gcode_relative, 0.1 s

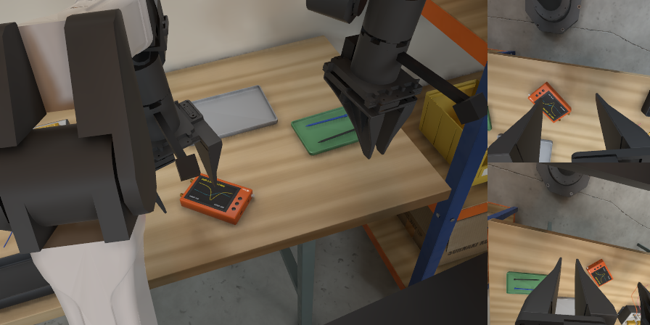R 298 -62 198, 4 16 -99, -9 98 15, 20. L 375 179 153, -3 -4 -100, -14 99 -4, 75. Camera -41 220 621, 67 -20 -72, -37 -92 -9

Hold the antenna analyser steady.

T1 G91 G1 X17.2 Y12.6 Z-14.8 A2.2 B-1.7 C3.2 S12.7
T2 G91 G1 X12.0 Y-7.1 Z-8.2 A-0.3 B1.3 C3.8 S75.0
